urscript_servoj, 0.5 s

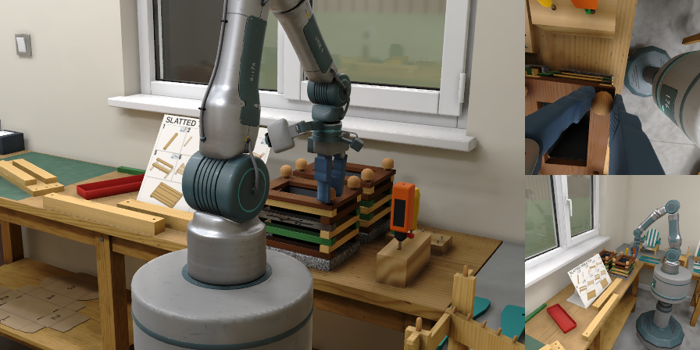R joints 24 7 133 1 40 -85, 356 -147 187, 0 1 -100, -87 49 1, 29. Torso joints 133. Base. Camera -1130 -325 647, 94 21 -27, 22 -98 0
servoj([0.4261, 0.1156, 2.3260, 0.0102, 0.7062, -1.4884])
rq_move(172)
set_torso([0.133])
set_base([0.000, 0.000, 0.0000])

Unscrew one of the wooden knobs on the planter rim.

servoj([0.4518, 0.1275, 2.3001, -0.0119, 0.7190, -2.6586])
rq_move(203)
set_base([0.000, 0.000, 0.0002])
